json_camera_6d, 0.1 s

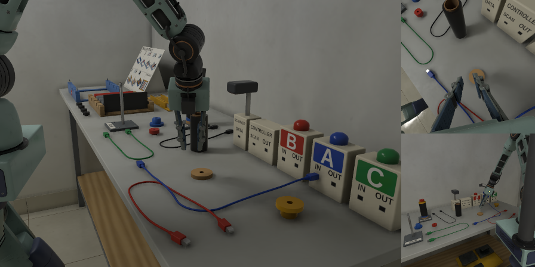R -24 22 935, 2 76 65, 100 2 -5, 30. Base. Camera 1244, 0 -96 -29
{"arm": {"position": [-0.024, 0.022, 0.935], "rotation": [0.045, -0.648, 0.761, 0.999, 0.017, -0.045], "gripper": 0.030}, "base": [0.000, 0.000, 0.000]}

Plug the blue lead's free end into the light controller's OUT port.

{"arm": {"position": [-0.078, 0.014, 0.959], "rotation": [-0.168, -0.644, 0.746, 0.982, -0.043, 0.183], "gripper": 0.030}, "base": [0.000, 0.000, 0.000]}
